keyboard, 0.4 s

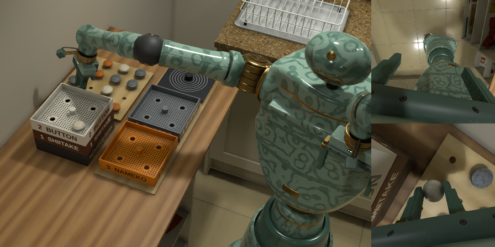R -314 1255 1413, -24 96 -11, -40 0 92, 37. L 411 950 790, 0 100 0, -79 0 62, 110. Base. Camera 1327, 3 71 71, 100 -5 0

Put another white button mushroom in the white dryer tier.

R> a7 r84 s25 e2 x2
